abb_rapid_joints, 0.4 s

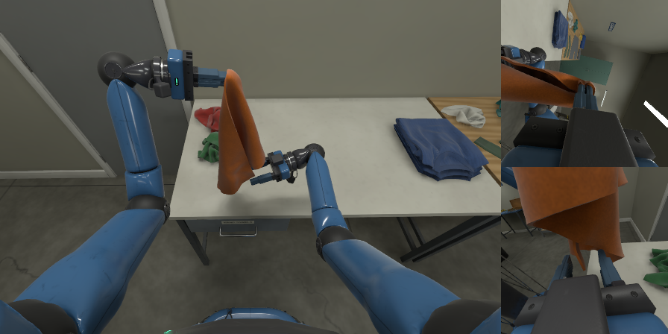R joints 0 29 64 79 -104 -89, 557 -5 1036, -23 95 -21, 97 23 0, 50. L joints 7 43 106 82 -97 59, 587 58 1373, 18 -97 -18, 4 -17 98, 2. Torso joints 735. Base. Head 0 52. Camera 106 0 1654, 62 0 -79, 0 -100 0
T_ROB_R: MoveAbsJ [0.2,29.1,64.3,78.6,-104.2,-89.3], vmax, fine, tool0;
T_ROB_R: g_MoveTo 50.0;
T_ROB_L: MoveAbsJ [7.1,43.2,105.6,81.9,-97.1,58.9], vmax, fine, tool0;
T_ROB_L: g_MoveTo 1.8;
Set_torso [735.4];
Set_base [0.0,0.0,0.0];
Set_head [-0.1,52.0];

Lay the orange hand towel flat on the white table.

T_ROB_R: MoveAbsJ [0.2,28.9,64.8,78.6,-104.2,-89.4], vmax, fine, tool0;
T_ROB_R: g_MoveTo 36.0;
T_ROB_L: g_MoveTo 0.4;
Set_base [0.1,0.0,0.0];
